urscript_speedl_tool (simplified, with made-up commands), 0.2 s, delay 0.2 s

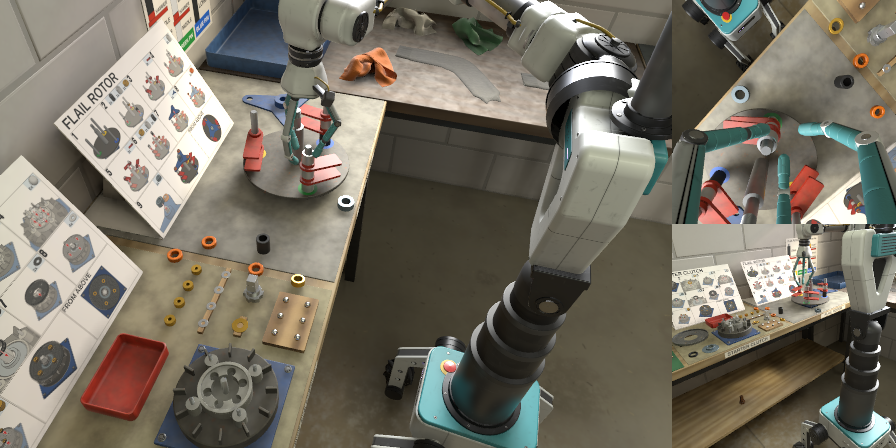R -33 661 816, -2 100 -2, -100 -2 -3, 40, tips 0 -26 199, 23 14 200, -23 13 200. Base. Camera 1624, 4 73 68, 100 -5 0

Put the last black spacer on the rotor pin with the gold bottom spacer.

speedl(in_tool([0.178, 0.108, 0.136, 0.00, 0.00, 0.00]), a=5)
rq_move(191)
set_thumb([0.000, 0.000, 0.000])
set_index([0.000, 0.000, 0.000])
set_middle([0.000, 0.000, 0.000])
set_base([0.000, 0.000, 0.00])
